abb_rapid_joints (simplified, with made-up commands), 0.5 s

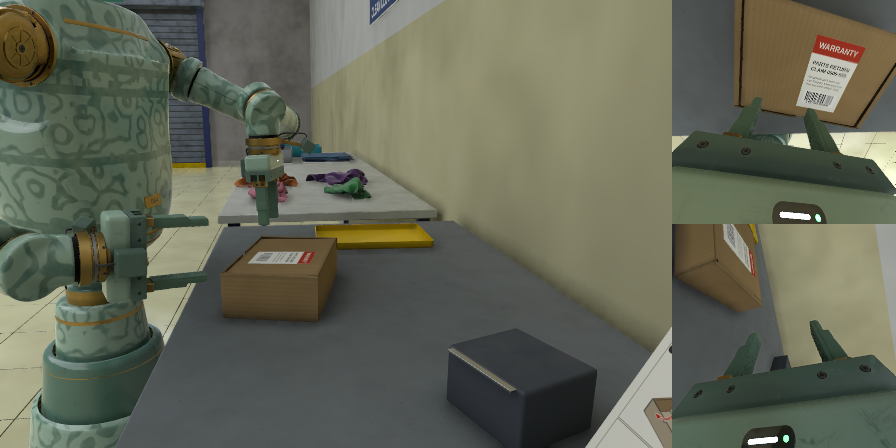R joints -5 81 -41 114 37 42 -95, 385 -286 160, 72 69 -8, 8 3 100, 70. L joints 68 16 -78 106 107 -124 131, 388 15 145, 4 -1 -100, 6 -100 1, 60. Torso joints 368. Base. Camera 704 -912 353, -19 96 -23, 98 19 0
T_ROB_R: MoveAbsJ [-5.4,81.0,-41.4,114.0,36.9,42.3,-95.3], v10, fine, tool0;
T_ROB_R: g_MoveTo 69.9;
T_ROB_L: MoveAbsJ [68.4,16.0,-78.3,106.5,106.7,-123.5,131.4], v10, fine, tool0;
T_ROB_L: g_MoveTo 59.7;
Set_torso [368.5];
Set_base [0.0,0.0,0.0];

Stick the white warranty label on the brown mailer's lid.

T_ROB_R: MoveAbsJ [-5.2,80.8,-41.5,113.7,36.6,42.3,-95.1], v10, fine, tool0;
T_ROB_L: MoveAbsJ [70.7,26.2,-76.6,115.3,112.6,-125.3,131.4], v150, fine, tool0;
T_ROB_L: g_MoveTo 69.7;
Set_torso [369.3];
